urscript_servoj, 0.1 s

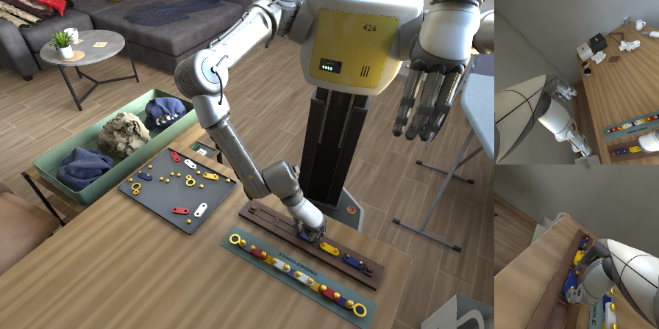R joints 85 30 -128 92 -43 -5 132, 507 24 45, 0 0 -100, 25 97 0, 27, tips 13 19 134, 17 77 135, 7 48 72, -11 45 64. L joints 100 63 -58 123 83 -97 82, 581 129 582, 0 0 -100, -100 0 0, 104, tips 9 10 133, 25 -112 135, 6 -113 135, -11 -113 131. Torso joints 774. Base. Camera 1056 45 863, -66 -27 -71, -37 93 -1
servoj([1.4782, 0.5276, -2.2389, 1.6112, -0.7458, -0.0855, 2.3032]) # right
rq_move(188) # right
set_thumb([0.013, 0.019, 0.134]) # right
set_index([0.017, 0.077, 0.135]) # right
set_middle([0.007, 0.048, 0.072]) # right
set_ring([-0.011, 0.045, 0.064]) # right
servoj([1.7432, 1.0947, -1.0110, 2.1456, 1.4554, -1.6844, 1.4229]) # left
rq_move(0) # left
set_thumb([0.009, 0.010, 0.133]) # left
set_index([0.025, -0.112, 0.135]) # left
set_middle([0.006, -0.113, 0.135]) # left
set_ring([-0.011, -0.113, 0.131]) # left
set_torso([0.774])
set_base([0.000, 0.000, 0.0000])

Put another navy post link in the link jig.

servoj([1.4706, 0.5239, -2.2366, 1.6032, -0.7459, -0.0859, 2.2996]) # right
rq_move(226) # right
set_thumb([0.012, 0.025, 0.133]) # right
set_index([0.016, 0.072, 0.135]) # right
set_ring([-0.011, 0.044, 0.064]) # right
set_base([0.000, 0.000, 0.0006])
